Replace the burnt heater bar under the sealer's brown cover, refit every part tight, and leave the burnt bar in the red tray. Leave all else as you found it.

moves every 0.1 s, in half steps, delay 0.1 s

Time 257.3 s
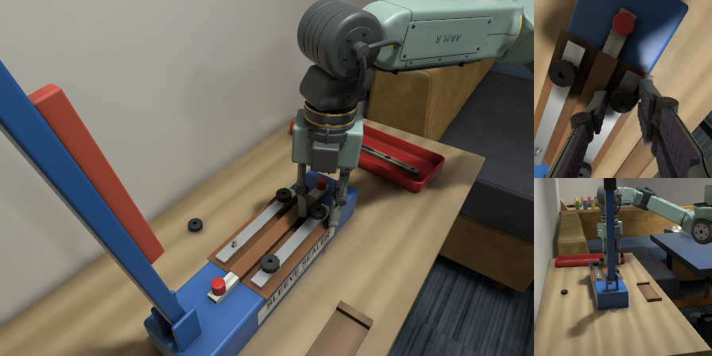C539 R518592346500600500600500492033e604542375

R500500500502388501500
R499500502502386501500e494514504
R498500499501390498500
R500500500501390498500e498496499
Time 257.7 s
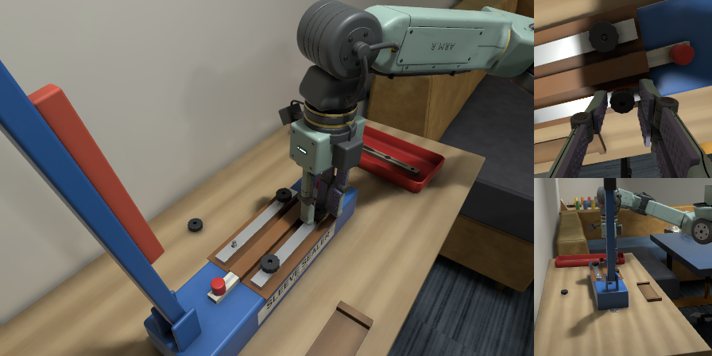C539 R518592347500600500573500568033e602548377

R500500500500388500500e503496499
R502498501499388502500e502504501
R500500500500388500500e502500501
R500502500502390501500
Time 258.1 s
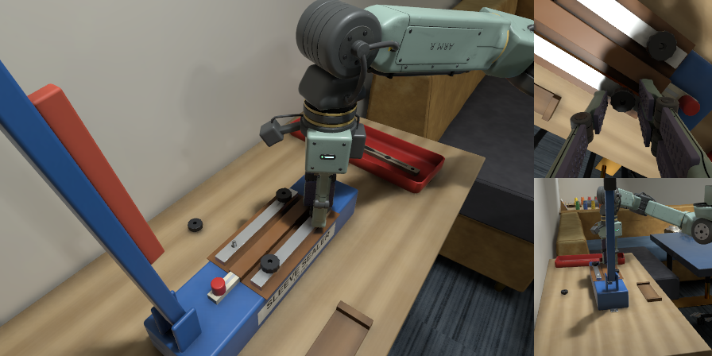C539 R518592346500600500499500600033e602548377

R500500500500388500500e503494499
R500500500500388500500e501494498
R500498500500388500500e501494498
R500500500500388500500e500500500
